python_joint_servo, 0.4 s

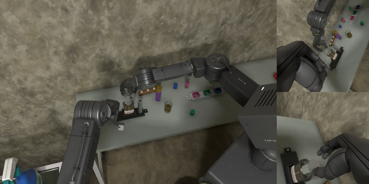R joints 89 18 -94 79 59 -63 59, 637 -7 1064, 0 0 -100, 98 18 -1, 29, tips 12 19 106, 21 60 108, 6 61 106, -9 35 51, -18 33 46. L joints 132 62 -111 112 120 -62 -10, 463 187 1253, 0 0 -100, -54 84 0, 0, tips 17 -37 67, 14 -40 105, 5 -37 63, -8 -34 56, -18 -33 50. Torso joints 815. Base. Camera 106 391 1902, 47 -42 -78, -66 -75 0
right.servo_j([1.554, 0.315, -1.644, 1.376, 1.025, -1.108, 1.028])
right.gripper.move(0.029)
right.move_thumb(0.012, 0.019, 0.106)
right.move_index(0.021, 0.060, 0.108)
right.move_middle(0.006, 0.061, 0.106)
right.move_ring(-0.009, 0.035, 0.051)
right.move_little(-0.018, 0.033, 0.046)
left.servo_j([2.303, 1.085, -1.939, 1.955, 2.089, -1.075, -0.182])
left.gripper.move(0.000)
left.move_thumb(0.017, -0.037, 0.067)
left.move_index(0.014, -0.040, 0.105)
left.move_middle(0.005, -0.037, 0.063)
left.move_ring(-0.008, -0.034, 0.056)
left.move_little(-0.018, -0.033, 0.050)
torso.move(0.815)
base.move(0.000, 0.000, 0.000)

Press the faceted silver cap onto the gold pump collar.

right.servo_j([1.644, 0.322, -1.637, 1.585, 1.046, -1.245, 1.186])
right.gripper.move(0.060)
right.move_thumb(0.013, 0.003, 0.105)
right.move_index(0.020, 0.076, 0.106)
right.move_middle(0.005, 0.076, 0.105)
right.move_ring(-0.009, 0.034, 0.055)
right.move_little(-0.018, 0.033, 0.049)
left.servo_j([2.306, 1.082, -1.937, 1.950, 2.093, -1.081, -0.183])
left.move_index(0.014, -0.041, 0.106)
left.move_middle(0.005, -0.037, 0.064)
torso.move(0.812)
